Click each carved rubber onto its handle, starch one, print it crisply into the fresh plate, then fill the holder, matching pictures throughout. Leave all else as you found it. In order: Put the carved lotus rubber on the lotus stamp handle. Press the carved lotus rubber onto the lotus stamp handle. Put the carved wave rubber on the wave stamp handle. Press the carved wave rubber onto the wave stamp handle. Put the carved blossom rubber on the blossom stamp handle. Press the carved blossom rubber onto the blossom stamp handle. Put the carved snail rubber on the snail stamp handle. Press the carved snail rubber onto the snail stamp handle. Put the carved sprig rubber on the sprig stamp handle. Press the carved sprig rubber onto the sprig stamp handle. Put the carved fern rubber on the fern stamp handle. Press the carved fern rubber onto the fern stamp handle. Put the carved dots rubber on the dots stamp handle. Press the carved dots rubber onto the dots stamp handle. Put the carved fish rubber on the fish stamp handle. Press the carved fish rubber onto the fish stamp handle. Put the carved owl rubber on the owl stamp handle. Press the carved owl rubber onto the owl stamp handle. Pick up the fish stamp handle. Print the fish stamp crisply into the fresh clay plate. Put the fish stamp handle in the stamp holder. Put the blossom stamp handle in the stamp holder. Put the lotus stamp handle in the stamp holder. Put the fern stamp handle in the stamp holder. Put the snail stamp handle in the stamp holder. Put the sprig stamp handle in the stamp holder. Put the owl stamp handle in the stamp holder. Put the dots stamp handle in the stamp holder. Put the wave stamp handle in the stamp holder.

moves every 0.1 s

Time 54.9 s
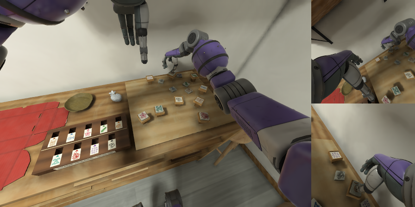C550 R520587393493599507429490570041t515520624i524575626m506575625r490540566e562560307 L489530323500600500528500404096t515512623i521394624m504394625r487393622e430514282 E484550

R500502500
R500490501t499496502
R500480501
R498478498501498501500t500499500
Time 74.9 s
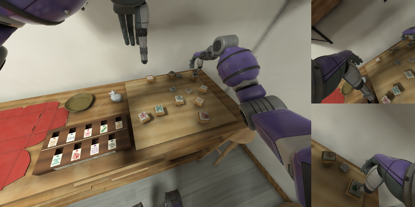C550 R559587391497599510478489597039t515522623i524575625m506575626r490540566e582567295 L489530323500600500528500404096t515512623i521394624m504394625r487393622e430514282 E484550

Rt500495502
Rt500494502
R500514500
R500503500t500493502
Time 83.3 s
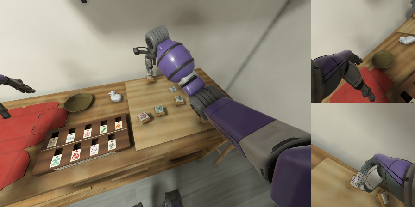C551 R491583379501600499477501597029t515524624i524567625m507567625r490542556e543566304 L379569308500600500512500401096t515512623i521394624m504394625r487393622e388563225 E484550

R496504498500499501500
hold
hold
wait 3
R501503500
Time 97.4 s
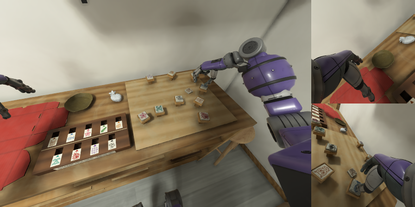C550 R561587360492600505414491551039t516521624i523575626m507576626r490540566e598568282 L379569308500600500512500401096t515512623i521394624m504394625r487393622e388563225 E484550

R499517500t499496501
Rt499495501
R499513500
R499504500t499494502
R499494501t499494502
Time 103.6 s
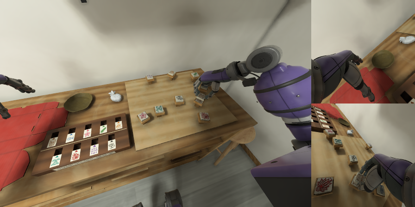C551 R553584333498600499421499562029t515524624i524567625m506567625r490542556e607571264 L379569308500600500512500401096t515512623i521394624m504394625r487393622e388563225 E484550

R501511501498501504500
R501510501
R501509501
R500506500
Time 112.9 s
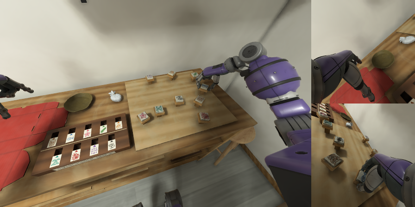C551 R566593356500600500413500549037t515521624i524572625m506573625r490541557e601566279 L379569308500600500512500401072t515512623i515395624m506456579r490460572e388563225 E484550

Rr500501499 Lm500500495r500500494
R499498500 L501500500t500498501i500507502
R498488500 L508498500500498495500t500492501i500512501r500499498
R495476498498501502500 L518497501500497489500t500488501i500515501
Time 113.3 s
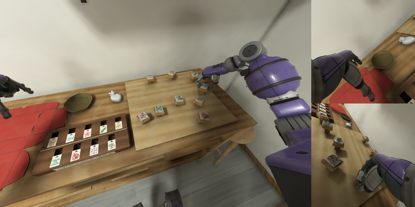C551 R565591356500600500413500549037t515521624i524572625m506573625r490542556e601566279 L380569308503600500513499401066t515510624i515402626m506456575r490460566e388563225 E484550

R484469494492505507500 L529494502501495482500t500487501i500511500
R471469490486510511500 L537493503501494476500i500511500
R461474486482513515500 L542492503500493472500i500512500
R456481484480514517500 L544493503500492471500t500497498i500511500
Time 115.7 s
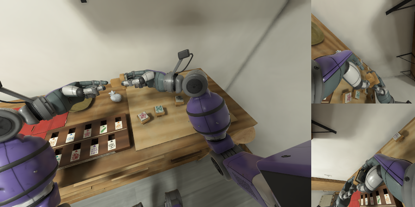C551 R475554319404500471473537589037t515521624i524572625m506573625r490542556e562598268 L457555313596500529527463411024t515480624i515427625m506456574r490460566e433600227 E484550

hold
hold
hold
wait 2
L505499502498499500500e497499500
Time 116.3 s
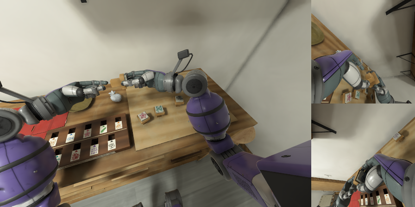C551 R474554319404500471473538589037t515521624i524572625m506573625r490542556e562598268 L457555313596500529527463411024t515480624i515427625m506456574r490460566e433600227 E484550

L511499503496498500500e494498501
L517498504496498500500e492497502
L518499505496498500500e497498504
L517500505
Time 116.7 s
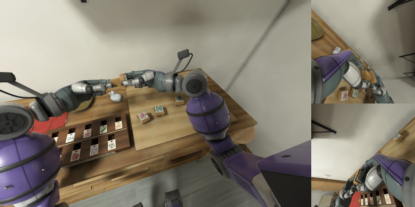C551 R474554319404500471473538589037t515521624i524572625m506573625r490542556e562598268 L463554315595502532529458414024t515480624i515427625m506456574r490460566e430599228 E484550

L514500504
L510500503
L507500502
hold
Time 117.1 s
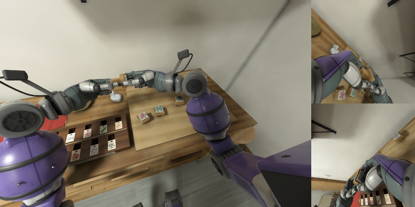C551 R474554319404500471473538589037t515521624i524572625m506573625r490542556e562598268 L467554316595502532529458414024t515480624i515427625m506456574r490460566e433600229 E484550

L501500501
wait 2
Lt500496500i500502500
Lt500494500i500504500
Lt500498500i500505500
Lt500500499i500505500
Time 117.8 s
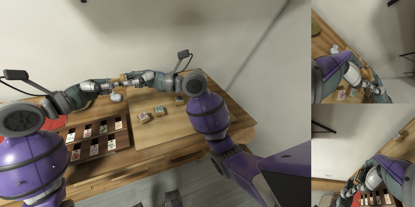C551 R474554319404500471473538589037t515521624i524573625m506573626r490542556e562598268 L467554317595502532529458414020t515478625i515429625m506456574r490460566e433600229 E484550

Lt500501500i499505500
Rt503520496m499489497r500501500 Li500505500
Li500505500
Li500505500
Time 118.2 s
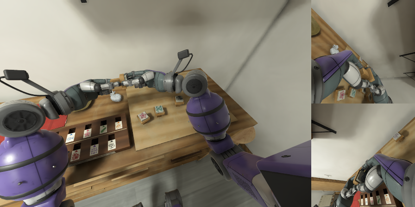C551 R474554319404500471473538589037t515521624i524572625m506572626r490543556e562598268 L467554317595502532529458414018t515479624i515435626m506457574r490460566e433600229 E484550

Li500503500
Lt501493499i501505498
Lt501486497i502511496m500500497r500500497
Rt501521495 Lt502480495i503517493
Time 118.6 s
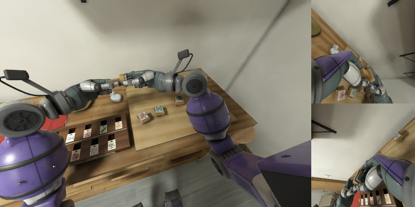C551 R474554319404500471473538589037t516520625i524572625m506572625r490543556e562598268 L467554317595502532530458414013t515475624i516438625m506456574r490460566e433600229 E484550

Lt501484496i503517494m500500497r500500497
Lt501485496i503518494m500500497r500500497
Lm500500497
Li502519493m500500497r500500497
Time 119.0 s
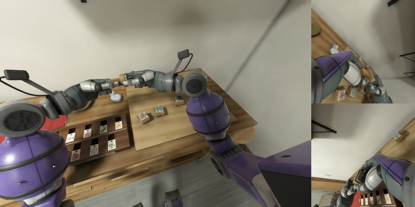C551 R474554319404500471473537589037t516520625i524572625m506572626r490543556e562598268 L467554317595502532529458414008t516471624i516439625m506456569r490460561e433600229 E484550

Lm500500497r500500497
hold
Lm500500497r500499497
Rt500516497i500493499m500493498
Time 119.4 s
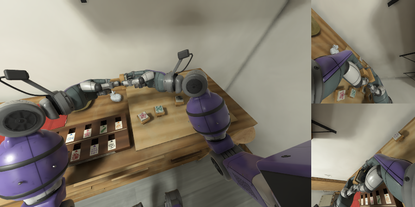C551 R474554319404500471473538589037t516520625i524572625m506571626r490543556e562598268 L467554317595502532530458414008t515471624i515439625m506456566r490459558e433600229 E484550

Rt500505499i500498499m500498499 Lm500500497
Rt500499500i500501500m500501500 Lm500499498r500499499
Rt500499500i500502500m500501500
Rt500499500i500502500m500502500
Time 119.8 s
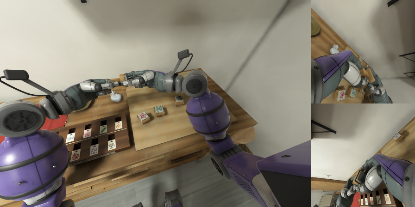C551 R474554319404500471473538589041t515517625i524573625m506573626r490543556e562598268 L467554317595502532529458414009t515471624i516440625m507455563r490458556e433600229 E484550

Rt500499500i500503500m500503500
Rt500497500i500505500m500506500r500499501
Ri500504500r500499505
Rr500497507
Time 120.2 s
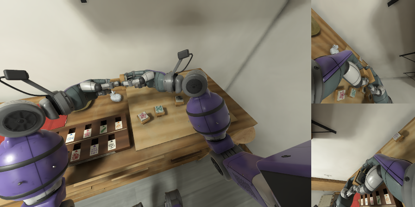C551 R474554319404500471473538589048t515515625i524578625m506578626r490542558e562598268 L467554317595502532529458414009t515471624i516440625m507455563r490458556e433600229 E484550

Rt500500499r500498507
Rr500499505
Rt500501500
hold
Rr500500501
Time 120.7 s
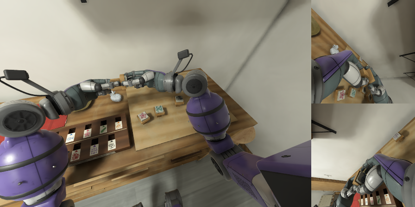C551 R474554319404500471473538589049t515515624i524578625m506579626r490540566e562598268 L467554317595502532529458414009t515471624i516440625m507455563r490458556e433600229 E484550

hold
R501500501t500497500i500503500m501502500
R509500503t500495500i500505500m501505500
R518500505
R523500506
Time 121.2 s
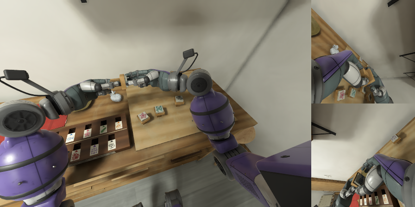C551 R479554320404500471473538589057t515511624i524583625m507583626r490540566e564597268 L467554317595502532529458414009t515471624i516440625m507455563r490458556e433600229 E484550

R522500507
R514500505
hold
hold
R500500499
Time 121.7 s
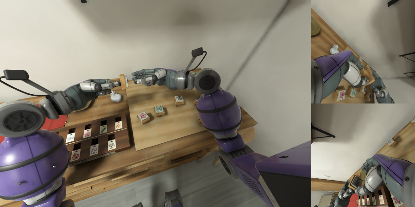C551 R484554322404500471473538589058t515510624i524583625m507584626r490540566e569596267 L467554317595502532529458414009t515471624i516440625m507455563r490458556e433600229 E484550

R501498500 L500500500500501501500
R503489502501500498500 L498502503502503505500
R508480505503499496500 L495505507504507509500
R521485513508496488500 L492507511507511514500
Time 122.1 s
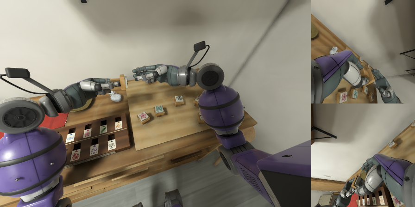C551 R485551323404502471474537589058t515510624i524583625m507584626r490540566e570594272 L467555317596506529529461413009t515471624i516440625m507455563r490458556e430598231 E484550

R535497520512493481500 L490509514509514518500
R545505525515492476500 L490511517510516521500
R546509526516492475500e531467520 L490511517510517522500
R546510526516492475500e526468517 L490511517510517522500
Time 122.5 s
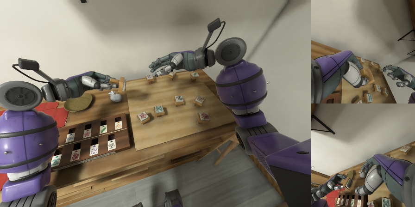C551 R500552331412533465474528592058t515510624i524583625m507584626r490540566e583581282 L463560323595529511518478404009t515472624i516440625m507455563r490458556e420591238 E484550

R544510525516492475500 L490511516510517522500
R544511525516492475500 L490511516511517522500
R544512525516492475500 L491511516511517522500
R544512524516492475500 L492511516511517523500t502484495i503517493r500499500
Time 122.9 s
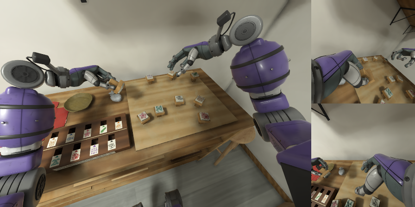C551 R522558343438572469470515594058t515510624i524583625m507584626r490540566e592568287 L458566330580560493494497400009t515472624i516440625m507455563r490458556e414581248 E484550

R543512523516492475500 L492511515510517523500
R543512524516492474500 L492511515510516522500
R543513524517492474500 L492512515511517522500
R540512522516492476500 L492512515511517522500
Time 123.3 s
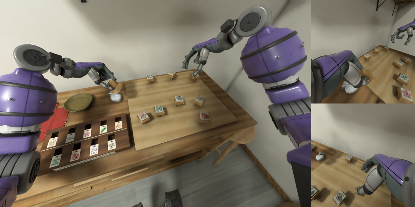C551 R538563352467592481464507593058t515510624i524583625m507584626r490540566e598560287 L454571335558581487473505404009t515472624i516441625m507455563r490457556e412572256 E484550

R538512519514493478500 L492513515511517523500
R531509516511494482500 L492513515511517523500
R523508512509496487500 L493513514511517522500
R512504507505498493500 L493512513510516521500
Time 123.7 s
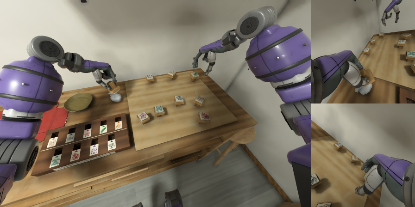C551 R554568360496600497456501590058t515510624i524583625m507584626r490540566e602556285 L449577341526596491448506415009t515472624i516441625m507455563r490457556e413565262 E484550

R504502502502499497500 L494512511508514518500
L496515508506511514500
L497518505505507509500
L499513502
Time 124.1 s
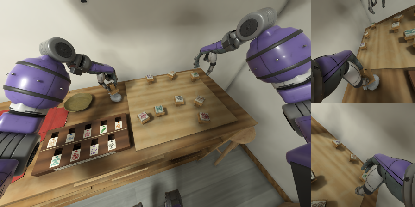C551 R556569361500600500455500589058t515510624i524583625m507584626r490540566e602556285 L446585346501600499432500427009t516472624i516441625m507455563r490457556e414564264 E484550

L499505500
hold
hold
hold
L500505500
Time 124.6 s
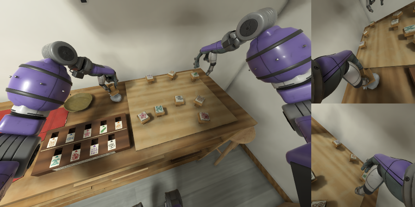C551 R556569361500600500455500589058t515510624i524583625m507584626r490540566e602556285 L446586346500600500431500427009t516472624i516441625m507455563r490457556e414564263 E484550

L500510500
L500514500
L500515500
L500514500
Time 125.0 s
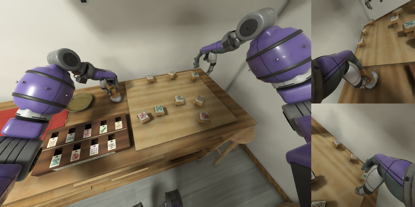C551 R556569361500600500455500589058t515510624i524583625m507584626r490540566e602556285 L446591346500600500431500427009t516472624i516441625m507455563r490457556e414567262 E484550

L500511500
L500503500
L500495500
L500489500
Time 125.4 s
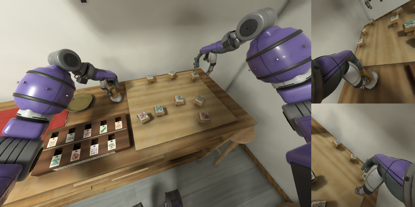C551 R556569361500600500455500589058t515510624i524583625m507584626r490540566e602556285 L446591346500600500431500427009t515472624i516441624m507455563r490457556e414567262 E484550

L500487500
L500495500t502483495i502515494
L500508500
L500516500
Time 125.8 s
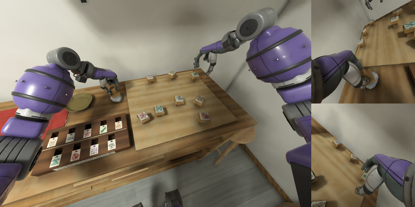C551 R556569361500600500455500589058t515510624i524583625m507584626r490540566e602556285 L446590346500600500431500427009t516472624i516441624m507455563r490457556e414566263 E484550

L500514500
L500504499
L499495499
L499489500
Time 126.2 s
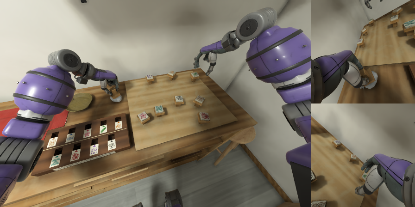C551 R556569361500600500455500589058t515510624i524583625m507584626r490540566e602556285 L446591346500600500431500427009t516472624i516441624m507455563r490457556e414567262 E484550

L500487500
L500496500
L500507500
L500515500
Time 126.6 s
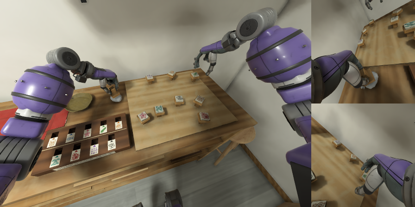C551 R556569361500600500455500589058t515510624i524583625m507584626r490540566e602556285 L446591346500600500431500427009t516472624i516441624m507455563r490457556e414566262 E484550

L500514500
L500504500
L500495500
L500488500
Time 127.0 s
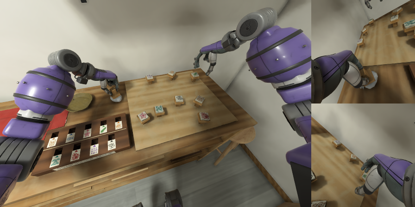C551 R556569361500600500455500589058t515510624i524583625m507584626r490540566e602556285 L446592346500600500431500427009t516472624i516441624m507455563r490457556e415567262 E484550

L500487500
L500496500
L500508500
L500515500
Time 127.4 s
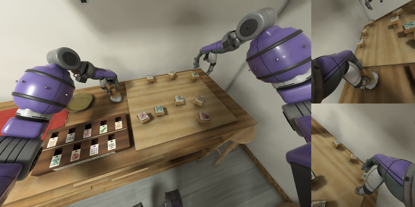C551 R556569361500600500455500589058t515510624i524583625m507584626r490540566e602556285 L446590346500600500431500427009t516472624i516441624m507455563r490457556e414567263 E484550

L500513500
L500503500
L499495500
L499489500
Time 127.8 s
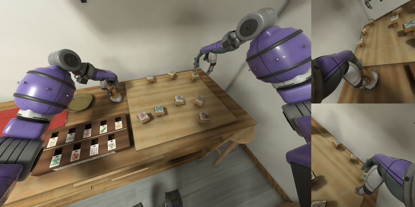C551 R556569361500600500455500589058t515510624i524583625m507584626r490540566e602556285 L446591346500600500431500427009t516472624i516441624m507455563r490457556e415567262 E484550

L500487500
L500495500
L500507500
L500515500
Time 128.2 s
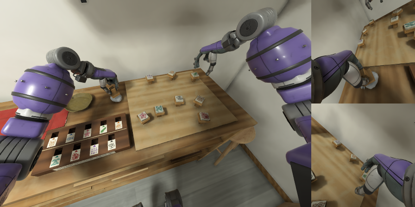C551 R556569361500600500455500589058t515510624i524583625m507584626r490540566e602556285 L446591346500600500431500427009t516472624i516441624m507455563r490457556e414566263 E484550

L500514500
L500504500
L500494499
L500486500
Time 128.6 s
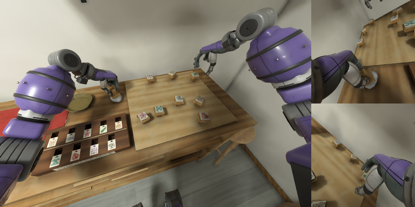C551 R556569361500600500455500589058t515510624i524583625m507584626r490540566e602556285 L446591346500600500431500427009t516472624i516441624m507455563r490457556e415567262 E484550

L500482500
L500486500
hold
hold
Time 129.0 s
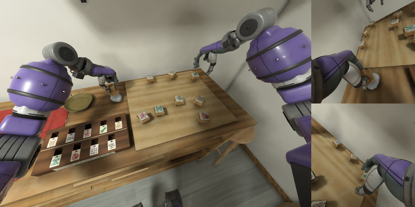C551 R556569361500600500455500589058t515510624i524583625m507584626r490540566e602556285 L446586346500600500431500427009t516472624i516441624m507455563r490457556e414565263 E484550

L500500500
L499499500
L494495499500498500500
L485491497500495500500
L471493494500491500500
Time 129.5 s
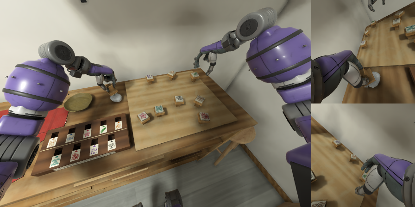C551 R556569361500600500455500589058t515510624i524583625m507584626r490540566e602556285 L443584346500600500434500425009t516472624i516441624m507455563r490457556e413564263 E484550

L459497492500487500500
L450500491499484500500
L447500490500483500500
L446500490500482500500
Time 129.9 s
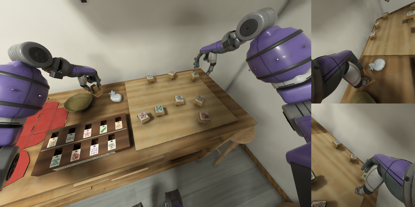C551 R556569361500600500455500589058t515510624i524583625m507584626r490540566e602556285 L424584342500600500451500413009t516472624i516441624m507455563r490457556e405565255 E484550

L446500490500482500500
L451499491500484501500
L458501491500486501500
L471508494500491500500
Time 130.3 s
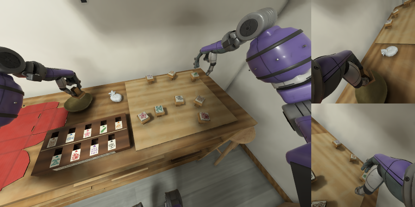C551 R556569361500600500455500589058t515510624i524583625m507584626r490540566e602556285 L404584338500600500472500404009t516472624i516441624m507455563r490457556e399564248 E484550

L482514497500494500500
L492511499
hold
hold
